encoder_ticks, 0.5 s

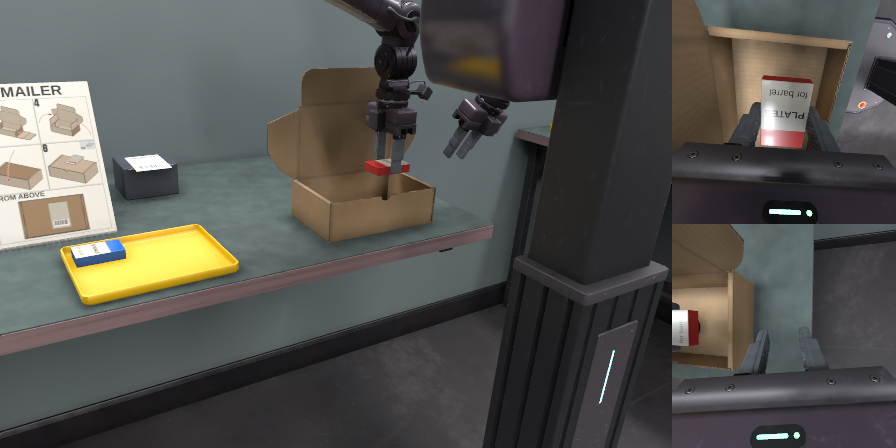R joints 61 80 -90 128 -40 -26 118, 413 -235 133, 41 22 -89, 11 -98 -19, 34. L joints 87 1 -108 84 -72 -1 83, 423 -59 121, 0 0 -100, -100 0 0, 49. Torso joints 795. Base. Camera -514 631 447, 79 -48 -37, -50 -86 4
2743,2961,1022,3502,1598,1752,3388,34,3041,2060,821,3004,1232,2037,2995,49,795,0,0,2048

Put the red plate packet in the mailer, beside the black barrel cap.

2743,2961,1022,3501,1598,1753,3388,34,2980,2039,779,2941,1283,2004,2959,39,795,0,0,2048
